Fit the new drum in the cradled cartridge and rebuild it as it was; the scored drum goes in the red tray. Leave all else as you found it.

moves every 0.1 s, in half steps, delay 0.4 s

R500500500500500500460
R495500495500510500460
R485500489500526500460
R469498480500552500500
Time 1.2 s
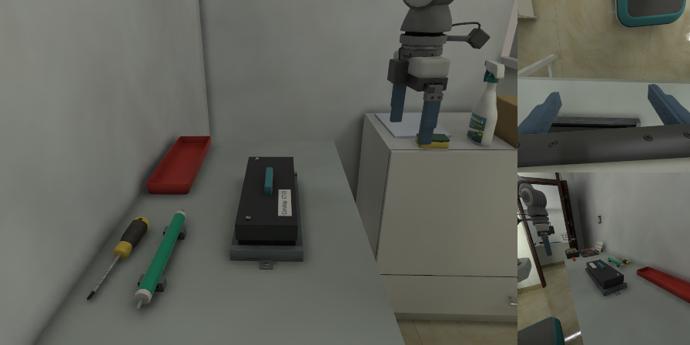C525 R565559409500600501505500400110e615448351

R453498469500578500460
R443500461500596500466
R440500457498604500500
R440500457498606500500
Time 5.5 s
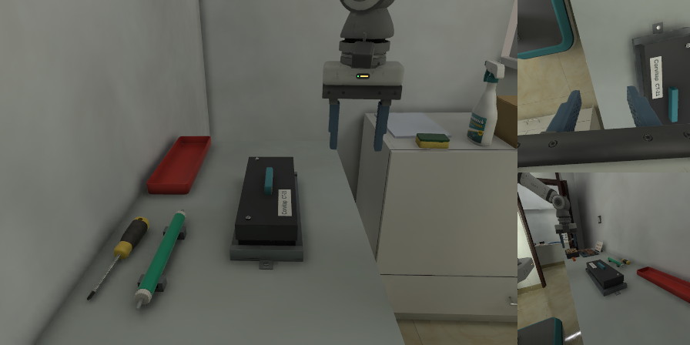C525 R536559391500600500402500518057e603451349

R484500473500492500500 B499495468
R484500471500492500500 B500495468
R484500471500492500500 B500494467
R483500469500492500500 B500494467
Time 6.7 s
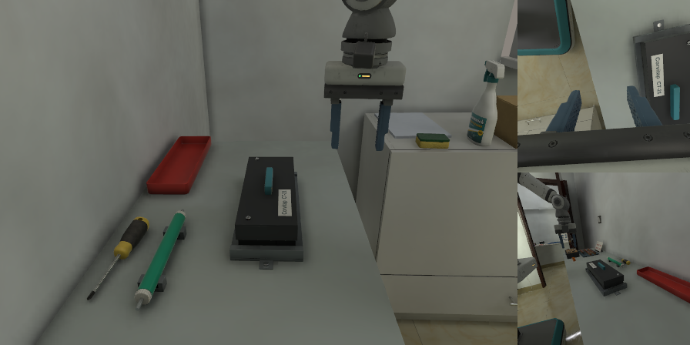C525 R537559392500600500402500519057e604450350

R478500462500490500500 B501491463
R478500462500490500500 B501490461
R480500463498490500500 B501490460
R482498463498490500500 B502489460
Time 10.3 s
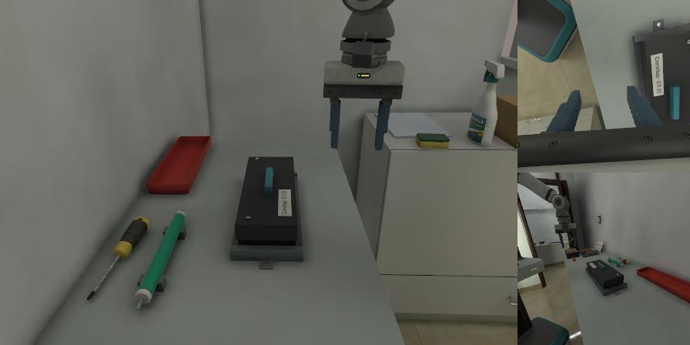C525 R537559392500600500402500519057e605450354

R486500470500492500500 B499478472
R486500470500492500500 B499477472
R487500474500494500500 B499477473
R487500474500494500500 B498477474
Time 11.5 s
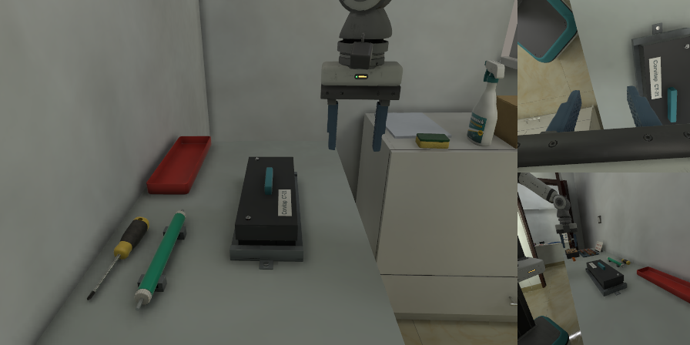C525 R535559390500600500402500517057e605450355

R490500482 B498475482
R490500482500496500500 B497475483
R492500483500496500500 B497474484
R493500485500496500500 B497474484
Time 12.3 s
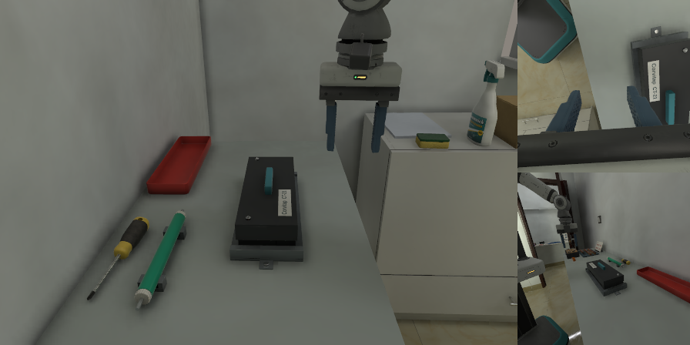C525 R535559389500600500401500516057e605450355

R495498487500496500500 B497473492
R496498491
R497500496
R500500502
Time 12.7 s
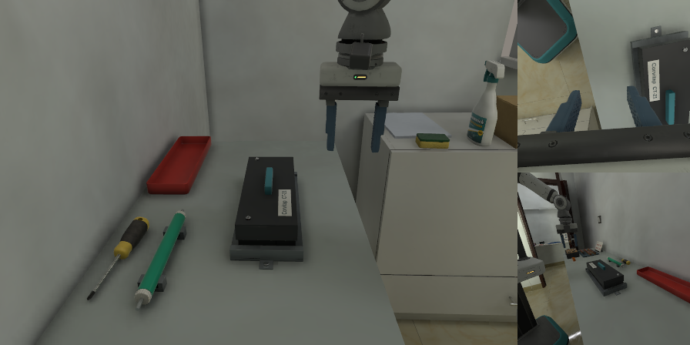C525 R535559390500600500401500516057e606450355

R504500501
R506500501 B499473496
R503500495 B501473496
R500500492 B502473500
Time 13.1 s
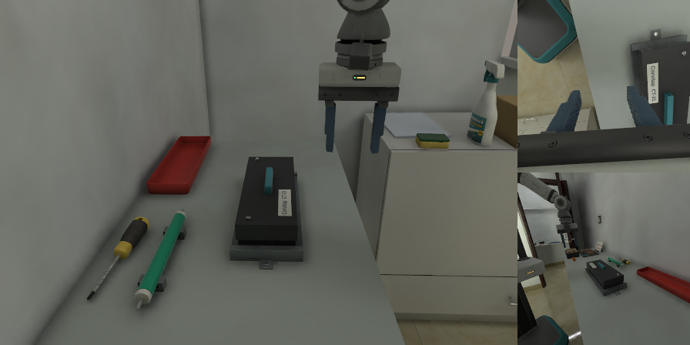C525 R534559388500600500401500515057e605450355

R499500484 B502473505
R499498476500498500500 B503473506
R501498477 B504473506
R502500481500498500500 B505473508
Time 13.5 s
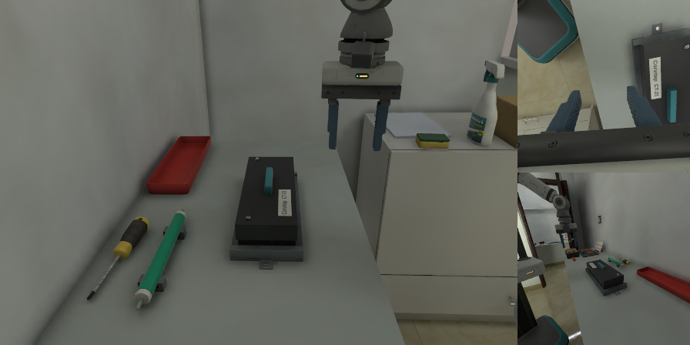C525 R536559391500600500401500517057e606450356

R504500479 B506473508
R505500476500498500500 B507473511
R505500474 B507473513
R505500473500498500500 B508473515
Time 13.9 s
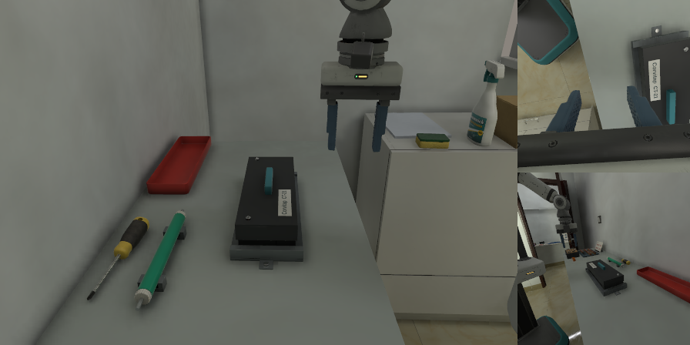C525 R535559390500600500401500517057e606449357

R506500470 B509473516
R509500472500498500500 B510474517
R509500472 B511474518
R510500469 B512474518
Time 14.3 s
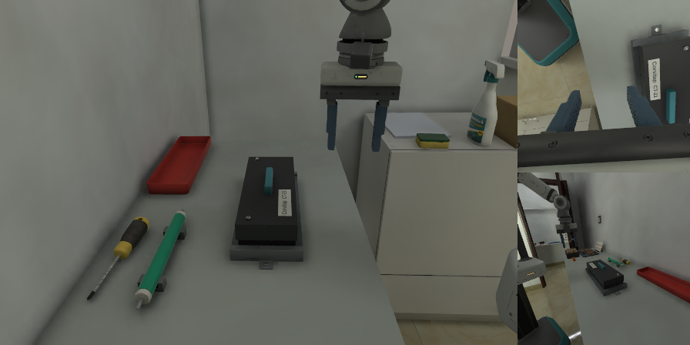C525 R535559390500600500401500517057e606448359

R510500469 B513474518
R510498471 B513474518
R512500471 B513475518
R512500469 B514475518
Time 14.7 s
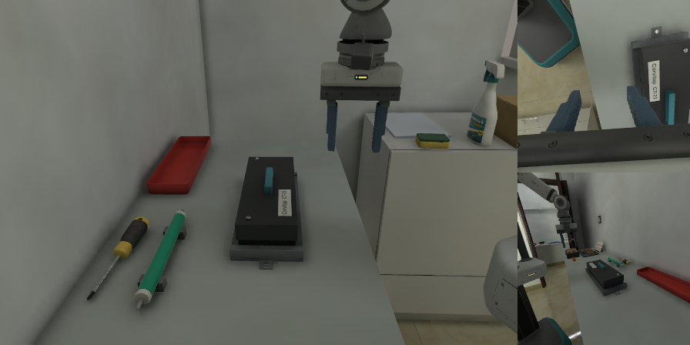C525 R535559389500600500401500516057e607447362

R512500469 B514475518
R512500469 B515475518
R514500467 B515476518
R514500467 B515476518
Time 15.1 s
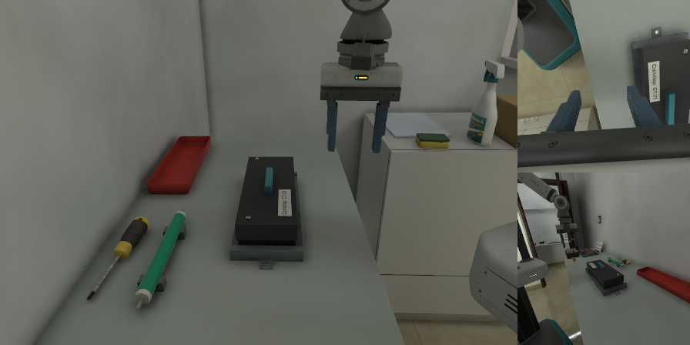C525 R535559389500600500401500516057e607446365

R514498467 B515476518
R514498467 B516476518
R514500467 B516476518
R512500467 B516477518
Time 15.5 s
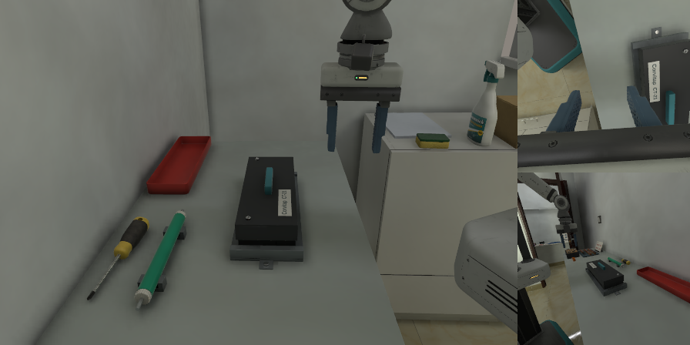C525 R535559389500600500401500516057e608446370

R514500467 B515477518
R514500467 B515477519
R512500467 B516477519
R512500467 B516478519
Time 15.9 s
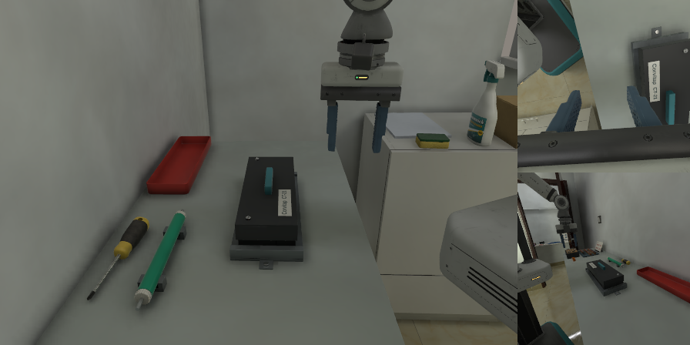C525 R535559389500600500401500516057e609445375

R512500469 B515478519
R514498469 B514478519
R514500469 B514478519
R512500471 B514479519
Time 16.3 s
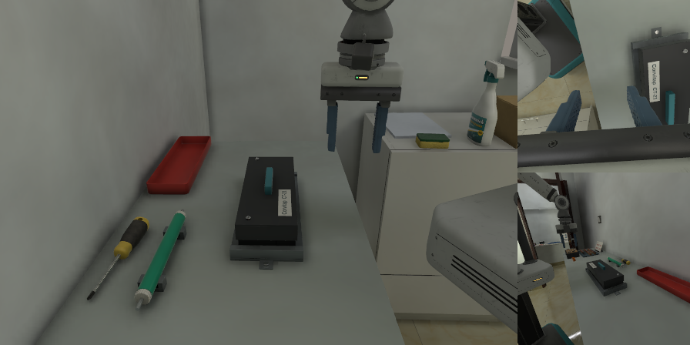C525 R535559389500600500401500516057e609444380

R510500471 B513479519
R511500473 B512479519
R511500473 B512479519
R509500476 B512479519
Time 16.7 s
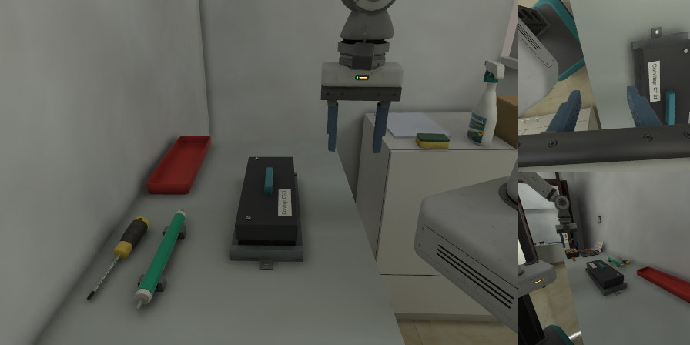C525 R535559389500600500401500516057e609444385

R509500476 B511480519
R509500476 B510480519
R510498478 B509480519
R506498480 B508480519
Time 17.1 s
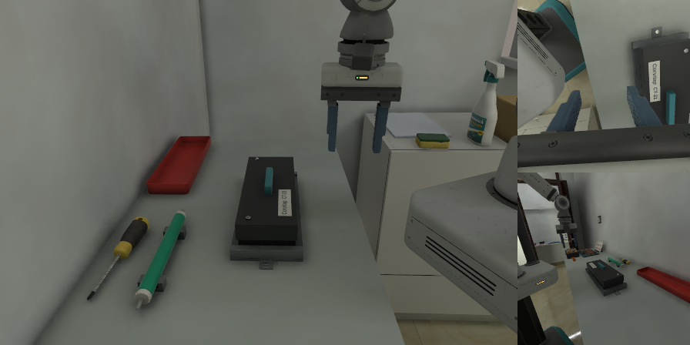C525 R535559389500600500401500516057e609444391

R507500482 B508480519
R507500482 B507480519
R505500485 B506480519
R505500487 B504480519
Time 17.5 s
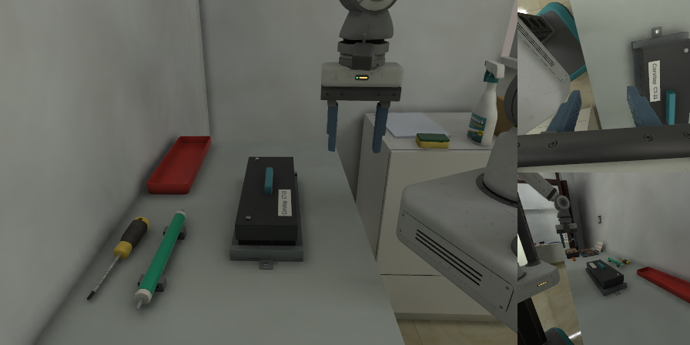C525 R535559389500600500401500516057e609444395

R504500489 B503480519
R504500491 B503481517
R503500495 B502481516
R502500498 B501481516
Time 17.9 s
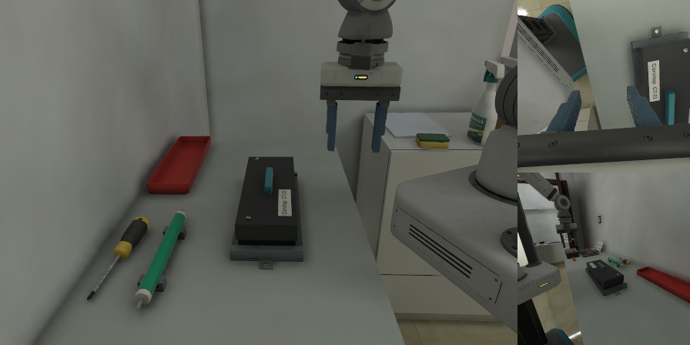C525 R534559389500600500401500516057e608443399

hold
R502500500500502500500
R501500504
R501500506500502500500
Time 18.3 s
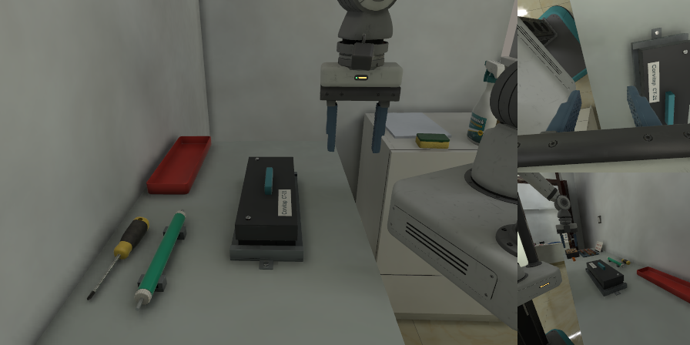C525 R534559388500600500401500515057e608443400

R498500509
R500500508500502500500
hold
hold
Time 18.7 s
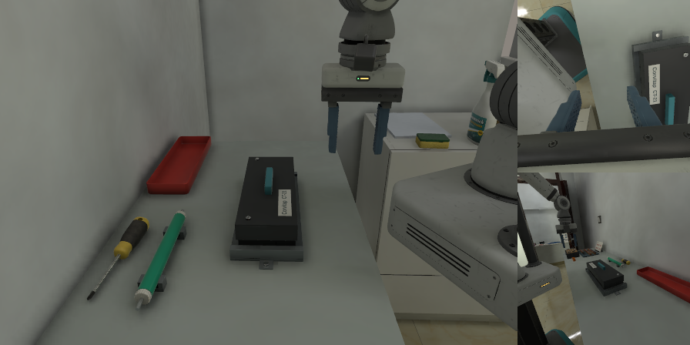C525 R535559387500600500401500514057e607443401

R500500502
hold
hold
hold
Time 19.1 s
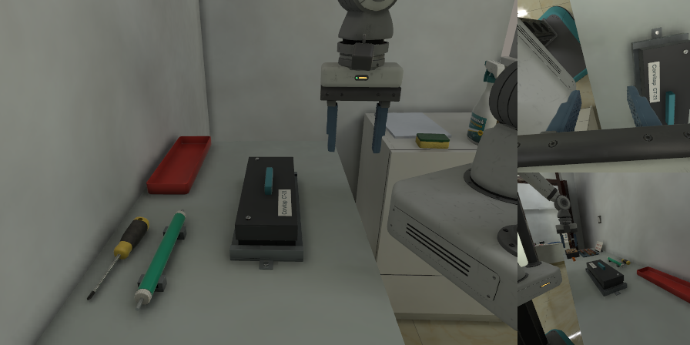C525 R535559388500600500401500515057e608443401

R482502504498500500500 B500500500
R459506508494500501500
R422512516490502502500
R391516518486502503500
R373518520482502504500
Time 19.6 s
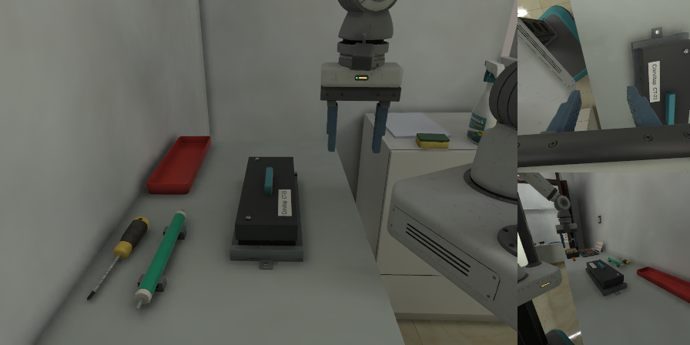C525 R535559389500600500401500515057e608443401

R366520523482502504500
R364518526482502504500
R364518524482502504500
R364518524481502506500
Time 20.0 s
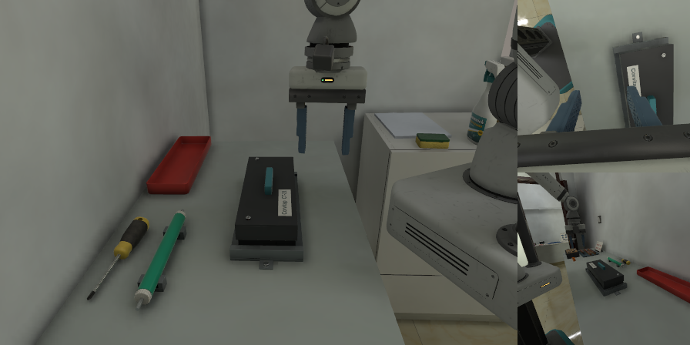C525 R520561392499600494401500516057e594445401

R364520524481502506500
R364518524480502504500
R364518522482502504500
R368516523482502504500
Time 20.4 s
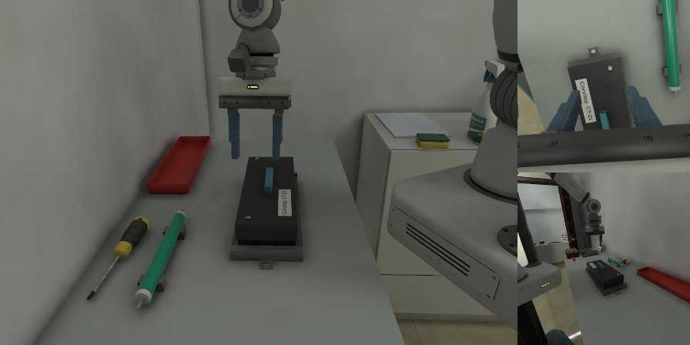C525 R496565396497598482401500517057e570453404

R380516521483502506500
R408512517487502505500
R440506508492502502500
R472500502
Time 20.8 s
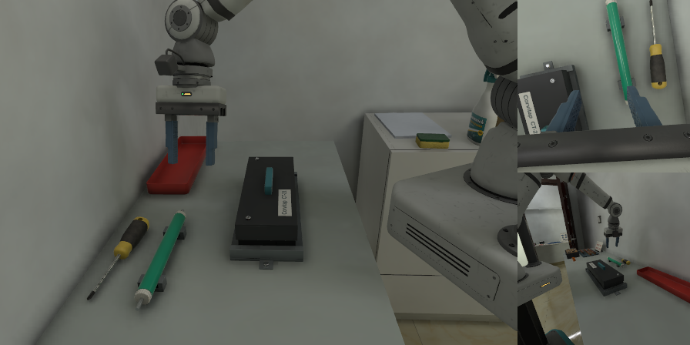C525 R464570402494595468402500519057e548468410

R490500500498500502500
hold
hold
R502498500
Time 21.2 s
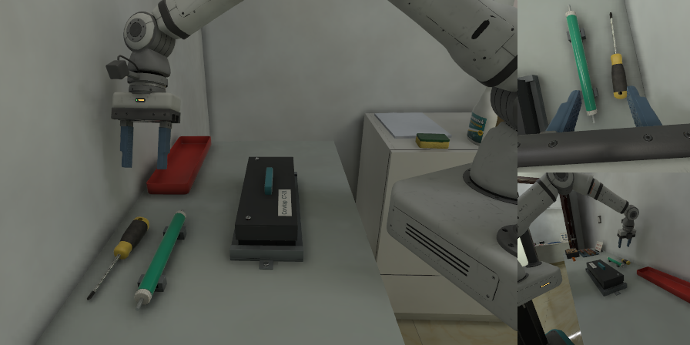C525 R445572405493591459402501520057e535483415

hold
R500506500
R496520499
R491544498
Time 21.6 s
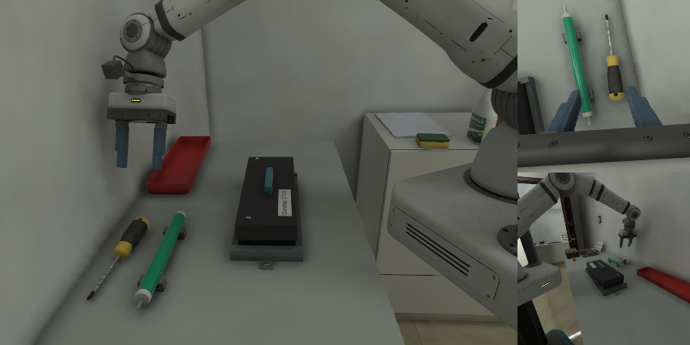C525 R444572405492591459402500520057e534484415

R487570497
R487588497
R487588498
R492574500
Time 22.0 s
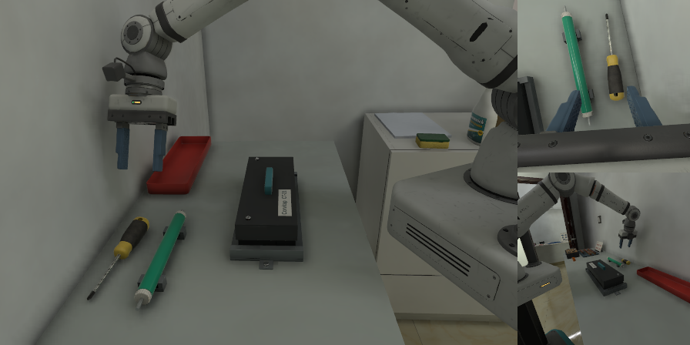C525 R444574405492591459402500520057e533485415

R494552501
R496530501
R498512500
hold
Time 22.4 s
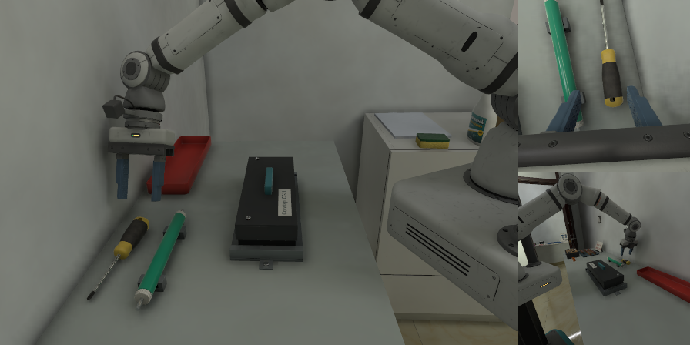C525 R441590405492591458402500519057e528494416

hold
hold
R500502500500500500497
R500504498
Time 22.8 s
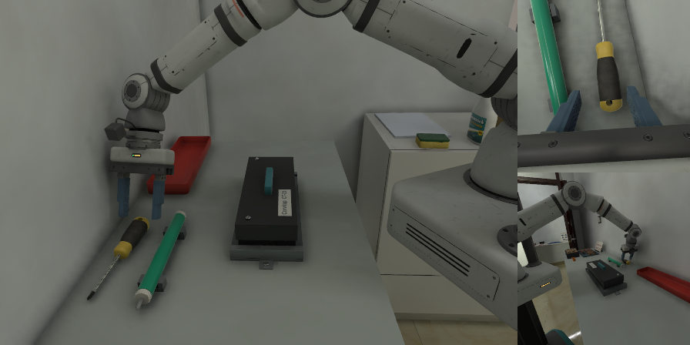C525 R440598405492591458402500519057e525499416

R500508498
R500510498
R500512500
R498512500
R498512500
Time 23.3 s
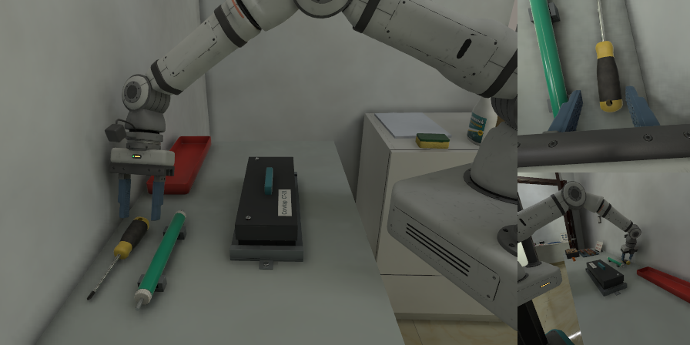C525 R440599405492591458402500520054e525499416

R500510498
R500510500
R500510500
R500512500
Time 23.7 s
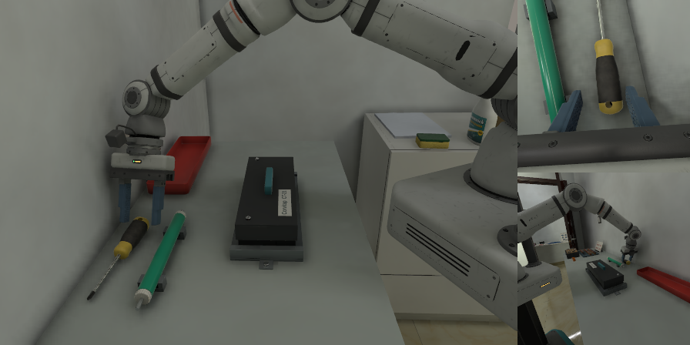C525 R440601405492591458402500519054e524501416

R500512500
R502512500
R500510500
R500510500
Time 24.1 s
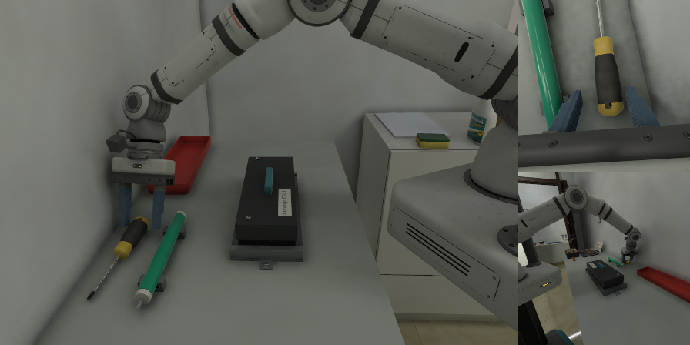C525 R440604405492591458402500520054e524502416

R500510500
R500512500
R500512500
R500500500
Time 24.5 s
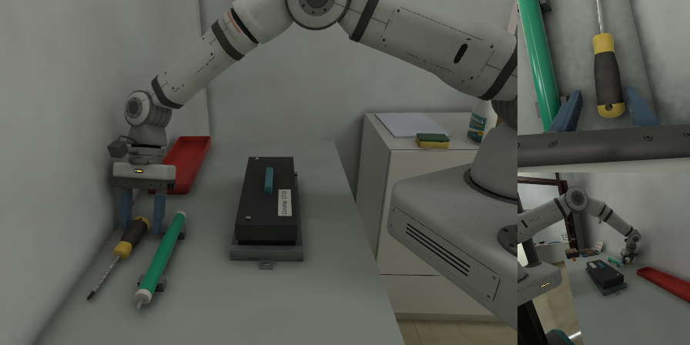C525 R440606404492591458402500520054e523504416

hold
hold
hold
hold
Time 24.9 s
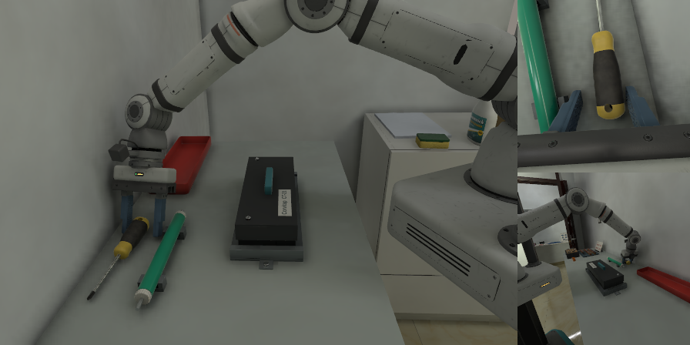C525 R440607404491591458402500519054e523505416

hold
R500500500500500500460
R502500502500500500460
R502500502500500500460
R500500500500500500460
R500500500500500498460
R500500500500500498465
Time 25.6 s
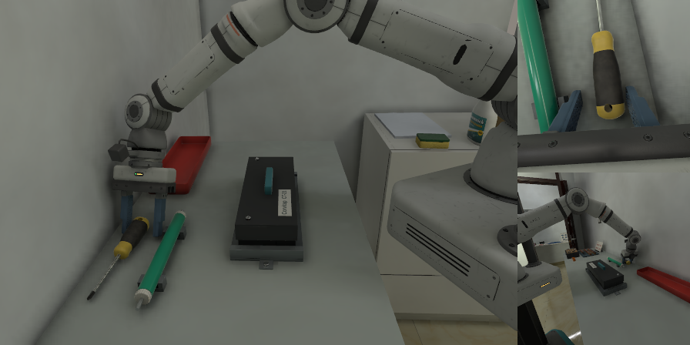C525 R440607405492591458402500520054e523505416

hold
hold
R502484500506500499500
R506464501514500497500
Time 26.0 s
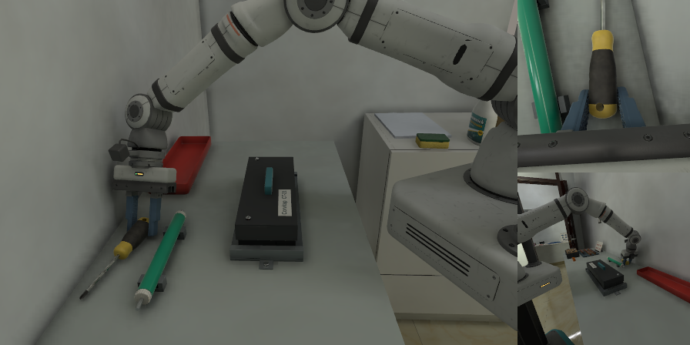C525 R440607405492591458402500520033e523505416

R512432498528500496500
R522406496539500492500
R527386492549500490500
R533380489553500489500
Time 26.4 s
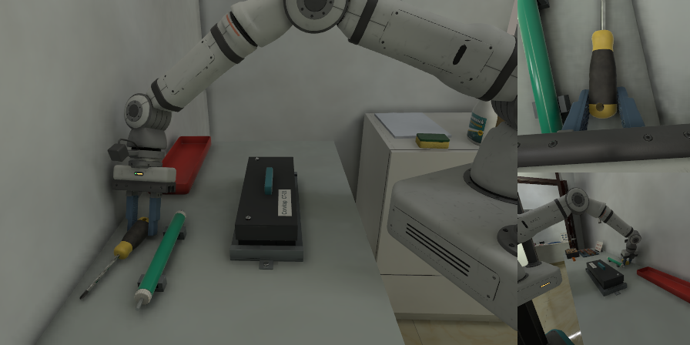C525 R440607405493591460402501519033e523504416

R538384484557500488500
R543394479561500488500
R545410470563500487500
R548424464563500487500
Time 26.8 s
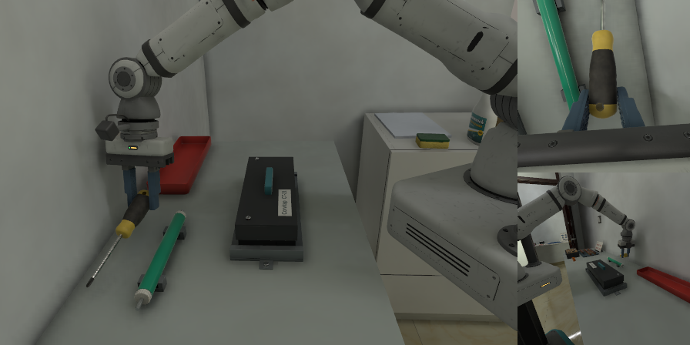C525 R443589404497599484402500520033e529490408

R549432459562500485500
R548438457564500485500
R549462451565500487500
R550490445563500487500
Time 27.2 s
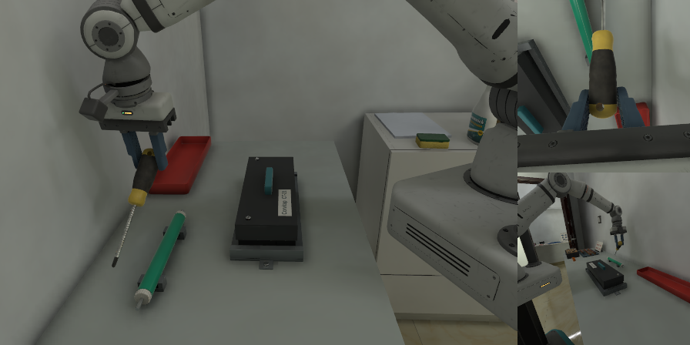C525 R452567400505596526402500520033e537480394

R545516442561500488500
R538532447555500489500
R527538462539500492500
R516532476522500496500
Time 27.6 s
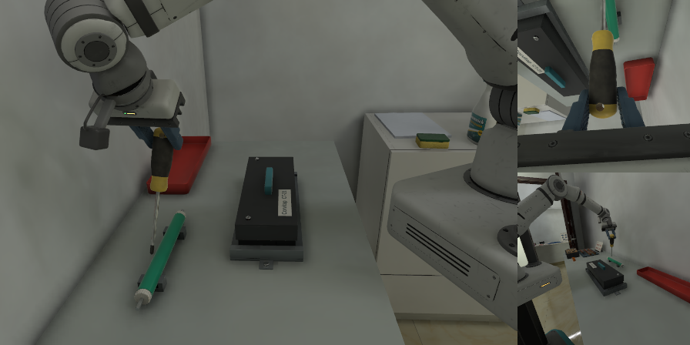C525 R462556391513575565402500520033e538482379

R509518492
R504508497502500498500
hold
R500500500500500500500
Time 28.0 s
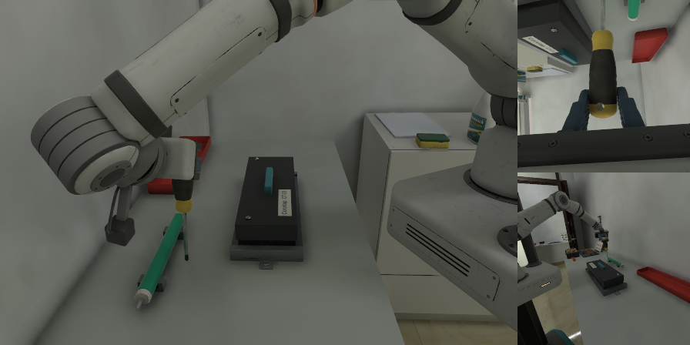C525 R470561380518544588402500520033e535494364

hold
R500500500500500500508
R500508502496500501500
R500516502490500502500
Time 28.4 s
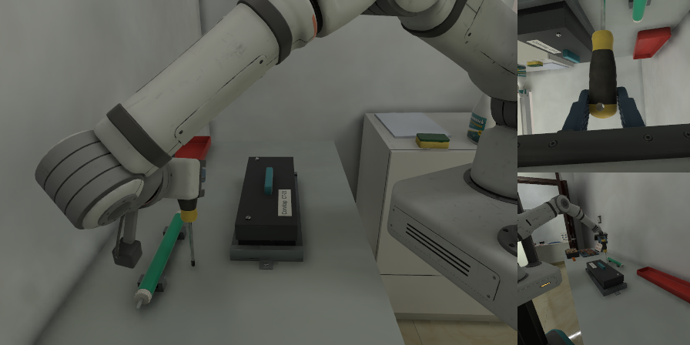C525 R471563379518541590402500520033e534497363

R500518502475500505500
R498522502460500506500
R499522504451500508508
R501520504449500508500
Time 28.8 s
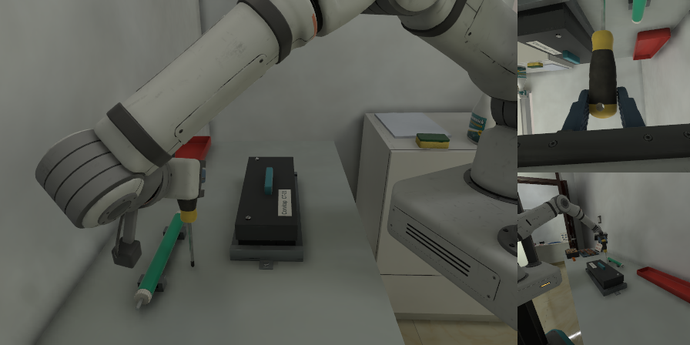C525 R471564379518542589402500520033e534496363

R500516502449500508500
R500514500449500508500
R500514498449500508500
R500512500449500508500
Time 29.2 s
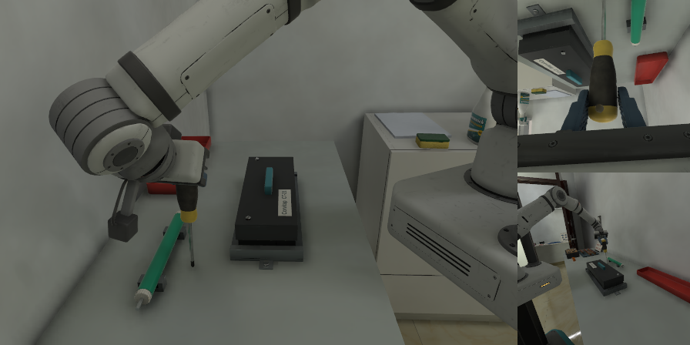C525 R470566379515565575402499520035e538488368

R502512500448500507500
R502512500448500507500
R502512498449500508500
R500512498451500508500
